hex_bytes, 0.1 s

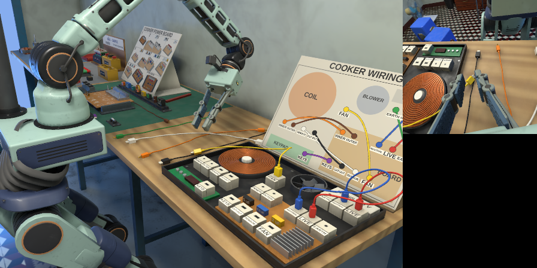R 3 367 994, -43 65 -63, -83 0 57, 25. Base. Camera 1257, 0 38 93, 100 0 0

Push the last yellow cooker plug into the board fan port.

7D8806826806807803D1E800800800
